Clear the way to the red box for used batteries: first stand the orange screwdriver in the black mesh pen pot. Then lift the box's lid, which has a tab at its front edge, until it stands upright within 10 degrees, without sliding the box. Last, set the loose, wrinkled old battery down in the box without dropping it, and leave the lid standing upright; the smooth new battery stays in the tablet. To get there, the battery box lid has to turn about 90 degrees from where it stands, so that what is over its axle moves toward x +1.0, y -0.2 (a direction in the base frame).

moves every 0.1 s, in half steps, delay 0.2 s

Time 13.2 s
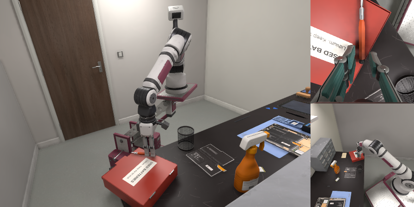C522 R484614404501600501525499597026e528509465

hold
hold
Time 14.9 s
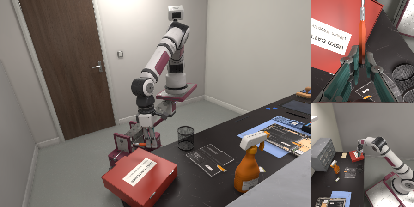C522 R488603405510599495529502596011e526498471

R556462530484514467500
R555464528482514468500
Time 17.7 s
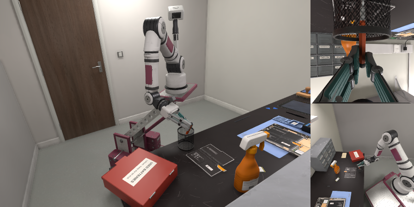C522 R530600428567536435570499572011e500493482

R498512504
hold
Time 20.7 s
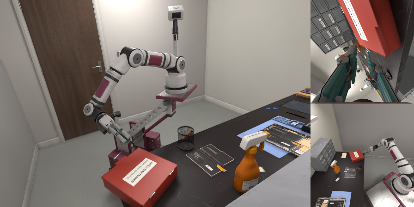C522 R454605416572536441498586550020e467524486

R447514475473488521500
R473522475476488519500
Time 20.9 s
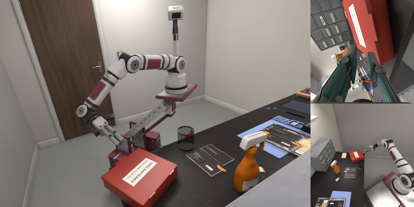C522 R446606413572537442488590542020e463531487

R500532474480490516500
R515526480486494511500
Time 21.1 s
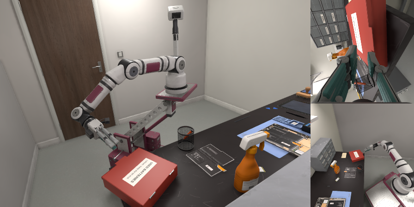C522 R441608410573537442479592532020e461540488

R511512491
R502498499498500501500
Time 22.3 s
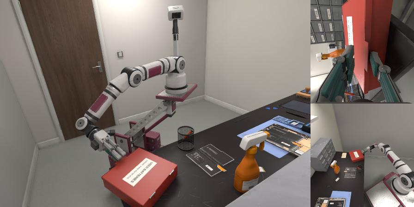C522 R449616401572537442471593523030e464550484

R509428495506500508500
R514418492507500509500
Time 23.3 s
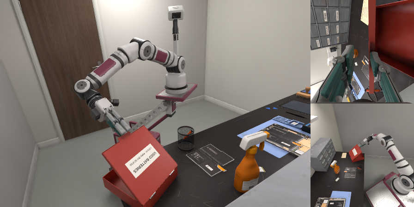C522 R461578391564557448459582540030e480514479

R561446455511508511500
R566450451509510511500
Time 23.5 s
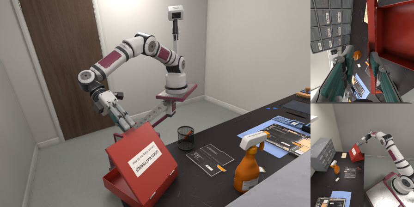C522 R466571386560561449458579545030e486509478

R564460452509510511500
R561468455506508511500
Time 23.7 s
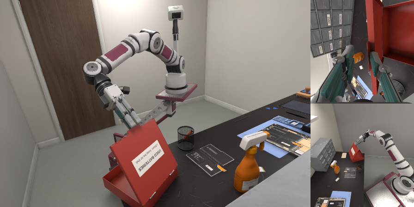C522 R473566381556566450456575550030e492505477

R556476458505508509500
R548482465505508509500
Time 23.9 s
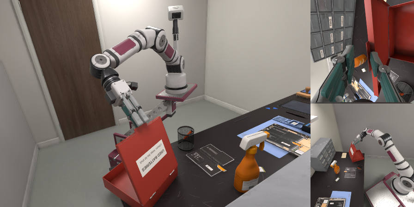C522 R480562375552570451455571554030e499503475

R543488471503506508500
R537492476501504507500
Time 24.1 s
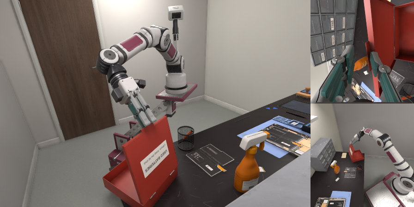C522 R485560371548573451454569557030e504502474

R528494481501502507500
R526494482501502504500
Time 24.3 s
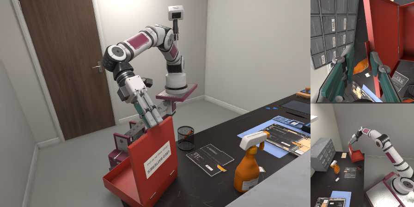C522 R490559368544575451453566558030e508502472

R520496487500502503500
hold
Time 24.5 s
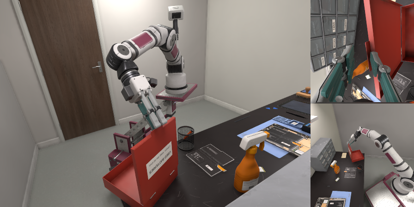C522 R493559365542576451452565559030e510502472

R501496502
hold
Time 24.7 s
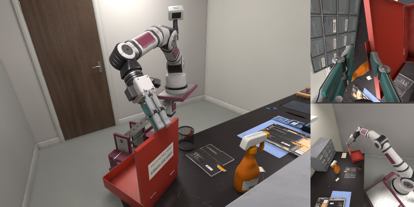C522 R495559364541576450452565559030e512503471

hold
R494466518500498503500
R492442535501498504500
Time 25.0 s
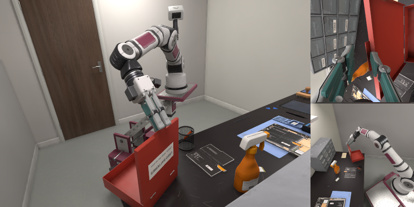C522 R495559364541576450452565559030e512503471

R520454551500494510500e540438532
R559486556502490516500
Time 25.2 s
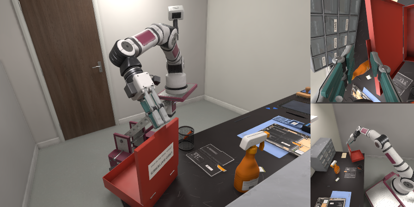C522 R494555366540577450451564559030e512501472

R583502557504490518500
R586506557505490519500
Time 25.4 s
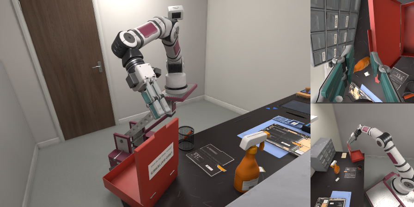C522 R498551371539578452446562557030e516494475

R588506558503488520500
R586506555502488519500
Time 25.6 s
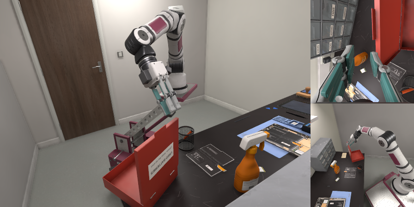C522 R507552377535581454441557556030e524487480

R585512553503488520500
R581524551503488520500
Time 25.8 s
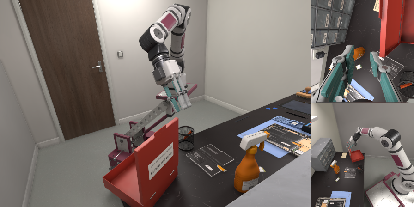C522 R516553383531584456434552554030e532480486

R573544547503488520500
R562564543504488522500
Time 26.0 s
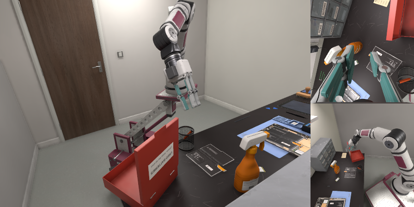C522 R525556388526587458428547551030e538476491

R552578533506488521500
R542584528505488519500
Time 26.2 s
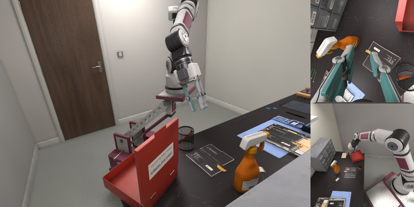C522 R533562393521589460422540548030e544473495

R535590526502488519500
R534592524502490519500
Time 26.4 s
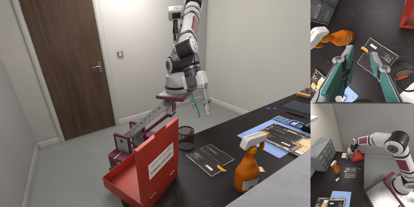C522 R538571396516591463417533545030e548474495

R533592522502490519500
R532592521502490519500
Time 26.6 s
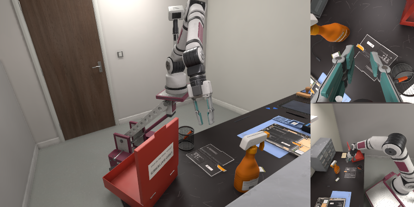C522 R542581399511593464413527542030e552476493

R527592522502490519500
R525592519504488518500
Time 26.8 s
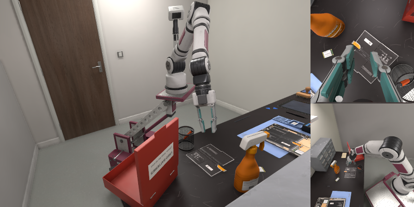C522 R546592401506594465410520539030e556479491

R513580510501490514500
R504566505501494512500
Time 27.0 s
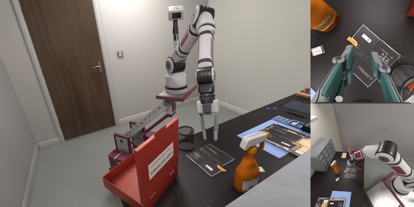C522 R549602403501594466407513535030e561484488

R500536503501496507500
hold
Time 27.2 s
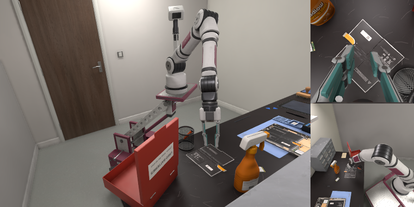C522 R550611404497594467406508532030e564489484

hold
R500496503
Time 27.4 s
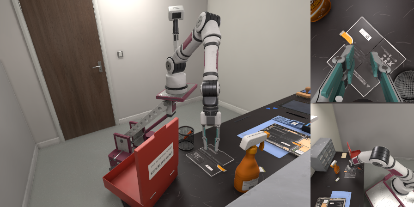C522 R550614404496594467405506531030e566492482

R500502503500500500530
R502524496
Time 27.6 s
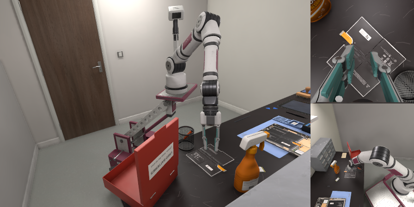C522 R550614404496594467405506531030e566492482

R504548492499502498500
R505552493e499536473
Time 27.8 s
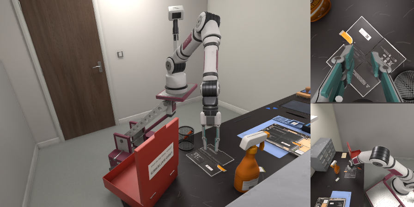C522 R550615404496594467405506531039e566492482

R502542499
R503530500
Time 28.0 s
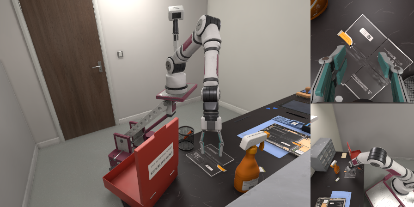C522 R550622403496594467405507532060e565496479

R502520503500498500500
R520508512500492500500
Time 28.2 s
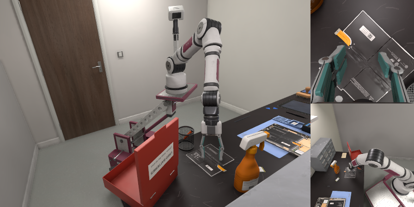C522 R551626402496594467405507532060e566499477

R540504525500484500500
R553504535500480500500
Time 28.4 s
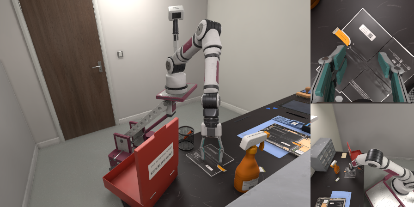C522 R551628403496594467405507531060e565501476

R554504539502480499500
R555504538502480499500
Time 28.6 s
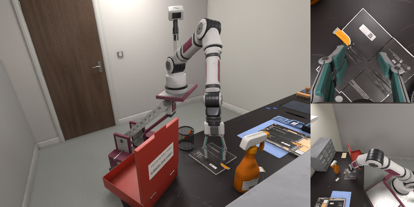C522 R556628405498594466403507524060e565499477

R558504538502478499500
R558504541502478499500
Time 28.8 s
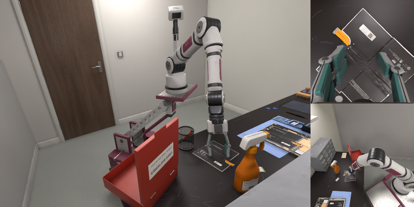C522 R562627409500594466402507517060e565497478

R553504545502476499500
R546504553502474499500
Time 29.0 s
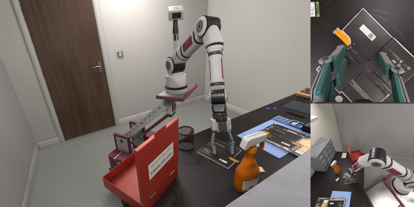C522 R568627413503594467401506509060e566496479

R534504557502474499500
R521504565502472499500
